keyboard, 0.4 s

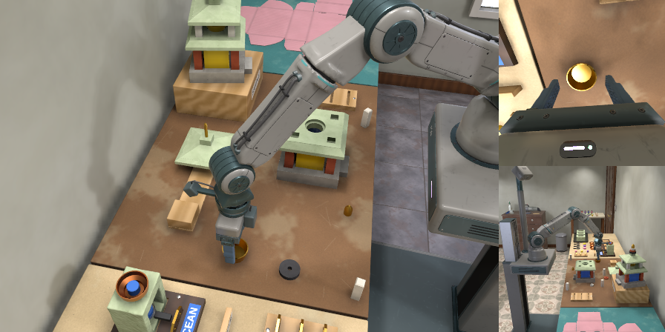R -31 820 566, 0 100 0, 21 0 98, 80. Base. Camera 873, 0 72 69, 100 0 0

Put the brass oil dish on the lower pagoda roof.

> a1 f24
